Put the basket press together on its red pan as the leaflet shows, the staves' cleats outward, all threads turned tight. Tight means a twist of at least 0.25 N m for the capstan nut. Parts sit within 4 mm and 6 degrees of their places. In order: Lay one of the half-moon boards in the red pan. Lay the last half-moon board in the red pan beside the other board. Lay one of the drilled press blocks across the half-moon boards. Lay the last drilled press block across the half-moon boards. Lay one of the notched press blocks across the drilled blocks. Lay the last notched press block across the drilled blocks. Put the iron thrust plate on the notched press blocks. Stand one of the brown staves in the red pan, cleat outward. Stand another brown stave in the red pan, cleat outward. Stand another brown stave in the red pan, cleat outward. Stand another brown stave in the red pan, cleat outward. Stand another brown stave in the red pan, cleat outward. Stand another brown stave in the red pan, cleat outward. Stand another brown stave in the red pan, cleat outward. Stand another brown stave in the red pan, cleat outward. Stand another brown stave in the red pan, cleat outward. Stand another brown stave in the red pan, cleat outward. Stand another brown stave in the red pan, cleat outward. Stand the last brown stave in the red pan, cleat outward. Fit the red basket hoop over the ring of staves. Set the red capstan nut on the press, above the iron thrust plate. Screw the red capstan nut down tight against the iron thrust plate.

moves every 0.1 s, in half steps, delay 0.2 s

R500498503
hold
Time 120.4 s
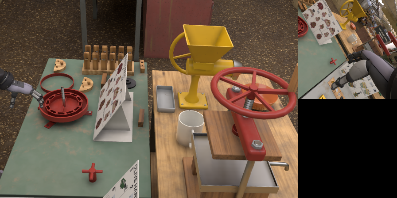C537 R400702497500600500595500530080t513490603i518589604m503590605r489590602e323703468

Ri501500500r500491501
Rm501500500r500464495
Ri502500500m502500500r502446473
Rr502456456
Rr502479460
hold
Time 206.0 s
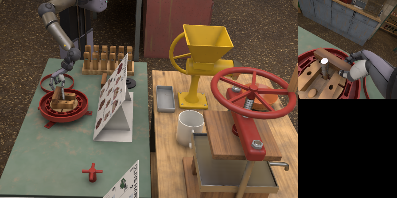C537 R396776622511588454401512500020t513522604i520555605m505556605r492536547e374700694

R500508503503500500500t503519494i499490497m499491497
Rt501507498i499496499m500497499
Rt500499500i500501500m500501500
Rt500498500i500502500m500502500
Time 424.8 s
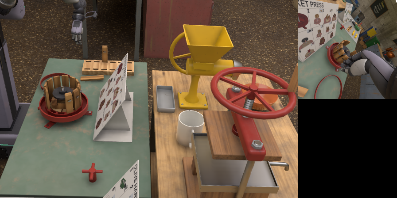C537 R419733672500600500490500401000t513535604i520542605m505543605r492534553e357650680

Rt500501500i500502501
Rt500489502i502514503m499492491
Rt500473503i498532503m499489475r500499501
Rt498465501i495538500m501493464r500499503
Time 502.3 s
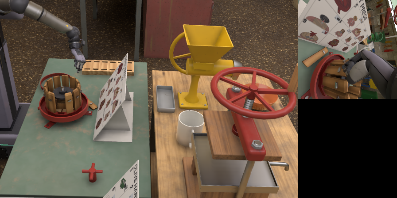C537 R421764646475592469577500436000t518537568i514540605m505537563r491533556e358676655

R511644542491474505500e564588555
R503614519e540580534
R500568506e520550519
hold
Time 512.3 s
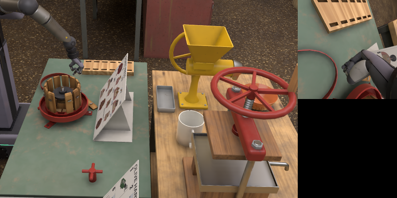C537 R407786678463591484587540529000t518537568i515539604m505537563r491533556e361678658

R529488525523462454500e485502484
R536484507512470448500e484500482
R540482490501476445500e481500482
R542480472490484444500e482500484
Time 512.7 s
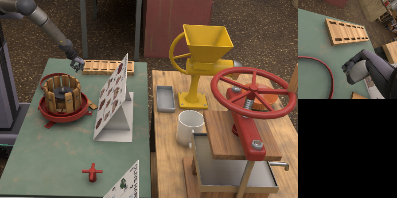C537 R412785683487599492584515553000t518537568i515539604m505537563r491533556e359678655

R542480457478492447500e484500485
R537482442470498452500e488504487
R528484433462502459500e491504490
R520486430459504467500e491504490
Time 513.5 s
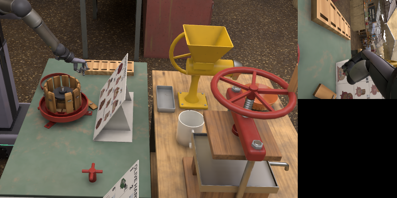C537 R423780666532588465581494558000t518537568i515539604m505537563r491533556e355679652

R495494462476506495500e497500497
R495496474485504498500e499500499
Re499500499
hold
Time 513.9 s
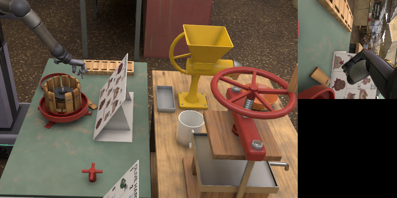C537 R422779657534579449584499555000t518537568i515539604m505537563r491533556e354679651

R499498501497500500500
hold
hold
hold
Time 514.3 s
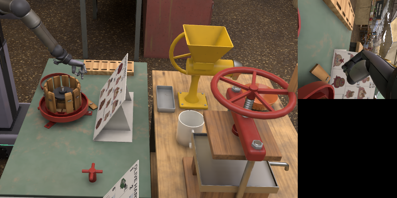C537 R422779656534578447584500554000t518537568i515539604m505537563r491533556e354678651

Ri500502501
Rt500500509i499512503
Rt498489529i498528504
Rt496466536i498537501
Rt495456526i499534498
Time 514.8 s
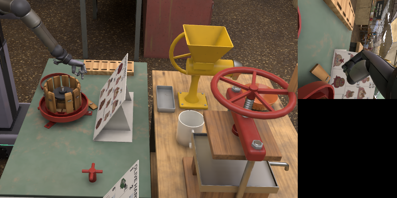C537 R422779656534578447584500555000t518537573i514546606m505537563r491533556e354678651

Rt497464510
Rt499480499i500514497
Rt500491498i500508498
hold
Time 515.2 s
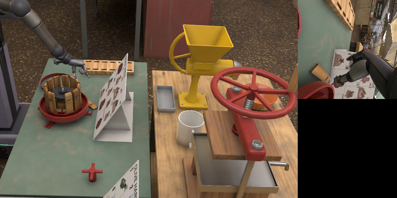C537 R422779656534578447584500555052t513495605i513583606m505537563r491533556e354678651

hold
R501522499
R504544499
R506564497
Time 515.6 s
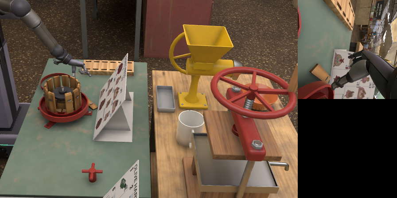C537 R422779656534578447584500555060t513489603i513589604m505537563r491533556e355679651

R507568496
R507568496
R506564497
R503546500
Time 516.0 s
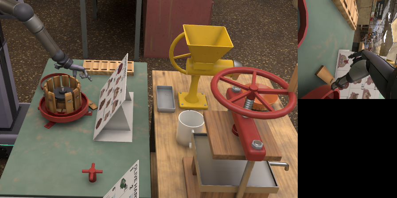C537 R423789655534578447584500554061t513489603i513589604m505537563r491533556e359688652

hold
hold
R499500501
hold
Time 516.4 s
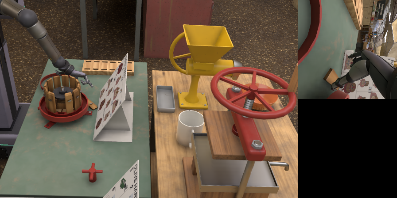C537 R424796655534578447584500554061t513489603i513589604m505537563r491533556e361693653

hold
R505508493
R508520488500502500500
R511528482e500532497
R511528482
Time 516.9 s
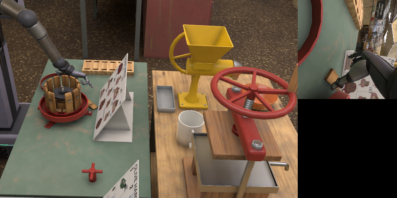C537 R424796655534578447584500554061t513489603i513589604m505537563r491533556e361694653

R508526482
R508522485
R508520488
R509516489
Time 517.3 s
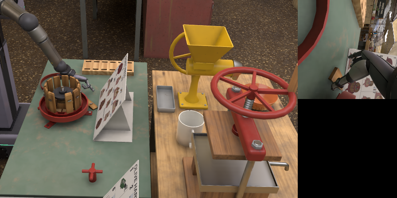C537 R426802651534578447584500554061t513489603i513589604m505537563r491533556e361700654

R506512492
hold
hold
R499498501
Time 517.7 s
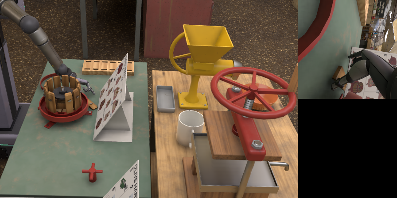C537 R428805649534578447584500554061t513489603i513589604m505537563r491533556e361703654

hold
Rt500505501i500491501
hold
Rt500507501i500492501
Rt500507500i500494500
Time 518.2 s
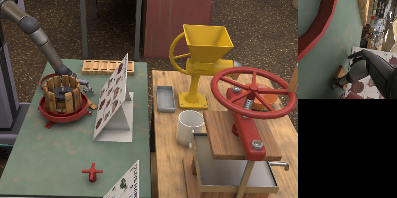C537 R428805649534578447584500554054t513493604i513581605m505537563r491533556e361703654

Rt500506500i500494500
Rt500506500i500494500
Rt500506500i500494500
Rt500506500i500494500
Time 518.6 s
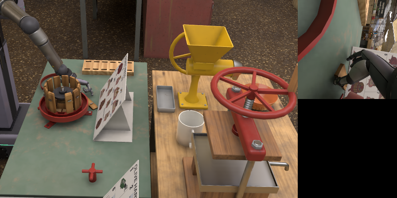C537 R428805649534578447584500554043t513500604i513574605m505537563r491533556e361703654

Rt500506500i500494500
Rt500505500i500494500
Rt500505500i500495500
Rt500504500i500495500
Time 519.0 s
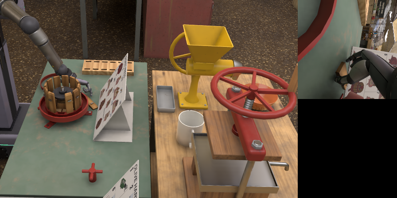C537 R428805649534578447584500554034t513505604i512568605m505537563r491533556e361703654

Rt500505500i500495500
Rt500505500
Rt500505500i500495500
Rt500505500
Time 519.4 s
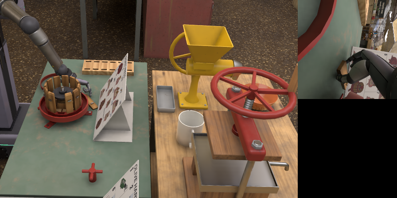C537 R428805649534578447584500554026t513511604i512563605m505537563r491533556e361703654

Rt500504500i500495500
Rt500504500i500495500
Rt500499500i500495500
Rt500503500i500497499m500500499
Rt500508499i501493498m500500498r500501498
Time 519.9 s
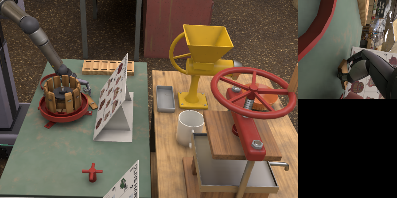C537 R428805649534578447584500554020t512514604i512558605m505537562r491533556e361703654

Rt501513498i502490497m500500497r500500497
Rt501509499i501494499
Rt501505500i501497500m500500497r500500498
Rr500500498
Rt501504499m500500497r500500498
Rt500505499i500495499r500501498
Rt501506499i501494499m500500498
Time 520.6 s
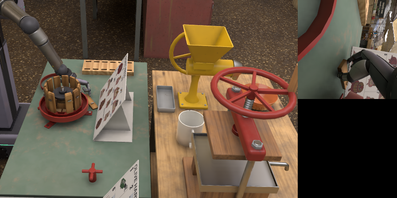C537 R428805649534578447584500554019t513516605i513559605m505537557r491534551e361702654

Rt500505499i500495499m500500498r500501498
Ri501496499m500500499
R498498504
R495496521507506505500
R491496541515512508500m500500501r500500501
R486494556521518511500
R486494562522520512500
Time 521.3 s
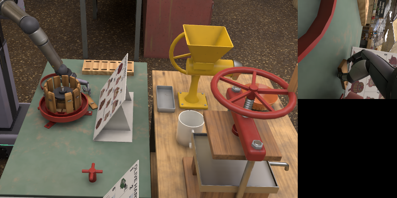C537 R427805650532579448585500552019t513516604i513559605m505537555r491535549e362701655

R487494566522524512500
R488494567524526511500
R490494572525530510500
R488496573525532510500
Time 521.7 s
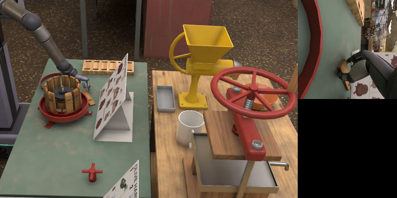C537 R425804660521587455591500542019t513516604i513559605m505537556r491535550e365698658

R491496573524532508500e521490529
R493498572520530507500e520496528
R494498571518526505500
R494498571514522503500t501504500
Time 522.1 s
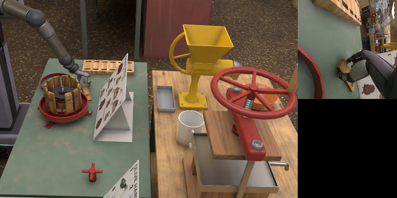C537 R423804672509593465597499525019t513516604i513559605m505537556r491535550e369696663

R494500568514520503500
R496500564513518502500
R497498544508514500500
R498498524t501503500i500497500
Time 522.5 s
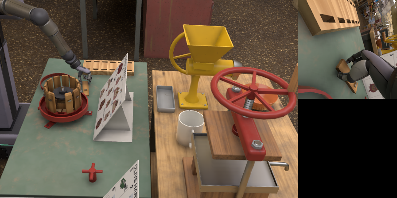C537 R422804684503596473599500512019t513516604i513559605m505537556r491535550e372696668

Rt500501500i500499500
Rt500499500i500501500
Rt500498500i500502500
Rt500496500i500504500
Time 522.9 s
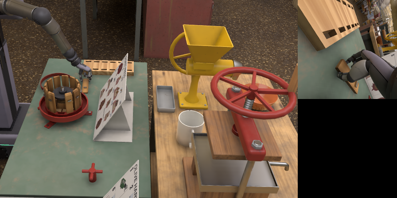C537 R422804688502597476600500507021t513515605i513560605m505537556r491535550e373696669

Rt500495500i500505500
Rt500493500i500511500m500500503r500499502
Rt500496500i500511500m500500504r500499504
Ri500510500m500500505r500499504
Ri500503500r500500503
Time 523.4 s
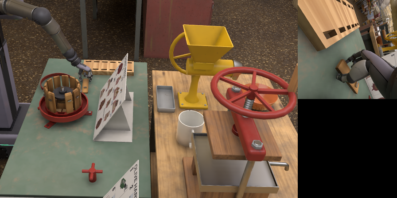C537 R422804688502597476600500508030t513509605i513568605m505537558r491534551e373696669

Ri500498500r500500502
Rm500500501
hold
Rt500501500
Rt500506500i500495500
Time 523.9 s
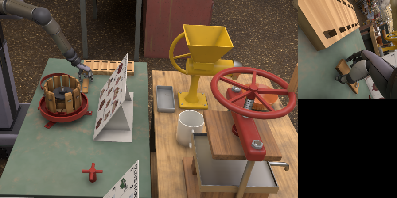C537 R422804688502597476600500508033t513508605i513571605m505537562r491534555e373696669

Rt500510499i500491499m500500497r500500498
Rt501511499i501489499
R499486501t500504500i500496500r500500497
R499462501t500492500i500508500m500500502r500500502
R499444496503500500500t499489500i499510500m500500503
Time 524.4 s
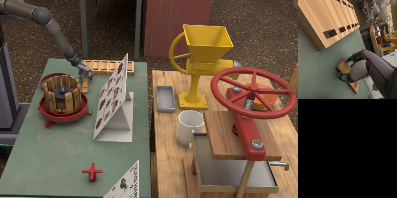C537 R422804688502597476600500508019t513517604i513562605m505537560r491534553e373696669

R500452494t500492500
Rt500497500i500502500
hold
hold
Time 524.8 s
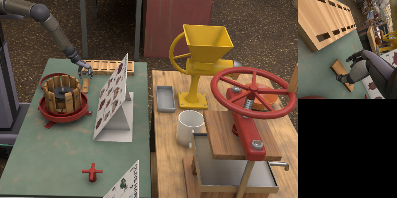C537 R422797687502597477600500508033t512508604i512571605m505537562r491534555e371690667

R503494468508500500500
R506488432517500501500
R506482400525500501500
R506480388527500503500
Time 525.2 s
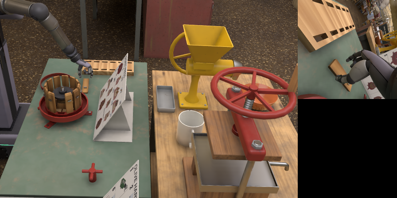C537 R423797685502598479600500508033t513508604i513571605m505537562r491534556e369689663

R505482390527500503500
R506482403524500502500
R503488432518500502500
R502492463
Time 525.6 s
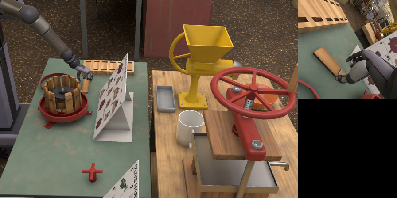C537 R424794668501600494600500508033t513508604i513571605m505537562r491534556e359689652

hold
hold
hold
hold
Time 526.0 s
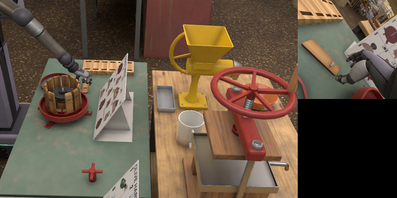C537 R424793661500600500600500508033t513508604i513571605m505537562r491534556e356690650

R498512507
R499528511t500501500i500499500
R499538514
R501538513t500502500i500498500
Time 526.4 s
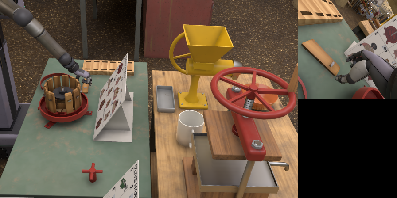C537 R424795662500600500600500508033t513508604i513571605m505537562r491534556e357692650

R500534508t500501500i500499500
R498530504t500501500i500499500
R499528501t500505500i500495500m500500499r500500499
R499524501t500501500i500499500m500499500r501500500
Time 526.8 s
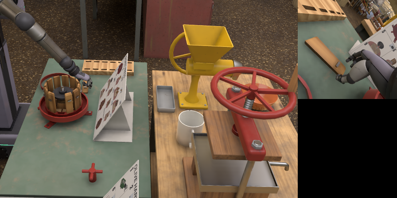C537 R424801663500600500600500508031t513509604i513569605m505537562r491534556e358697650

R499516501m500500501r501500500
Rm500500501r500500501
R499502501
Rt500504500i500496500r499500500
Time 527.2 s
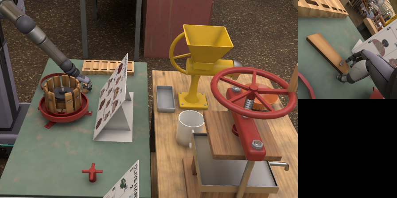C537 R424804663500600500600500508029t513511604i513568605m505536563r492534556e358701651

Rt500505500i500495500
Rt500505500
Rt500504500i500496500
Rt500504500i500496500
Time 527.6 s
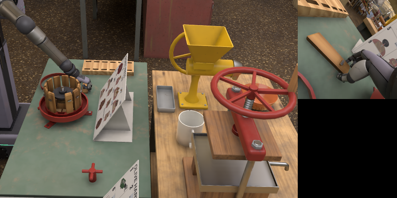C537 R424804663500600500600500508023t513514604i513564605m505537563r491534556e358701651

Rt500504500i500496500
Rt500504500i500496500
Rt500501500i500498500m500500499
Rt500503499i500496499m500500498r500500498
Rt500504499i500495499m500500497
Rt500505499m500500497r500500497
Rm500500497
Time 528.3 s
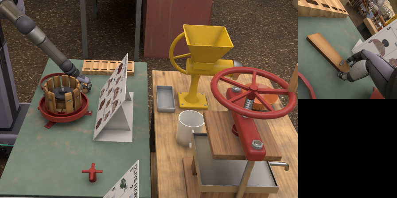C537 R424804663500600500600500508018t513517604i513561605m505537560r491534554e357701651

Rr500500498
Rr500501498
hold
R500484503
R498460507
R499438514
R498426521
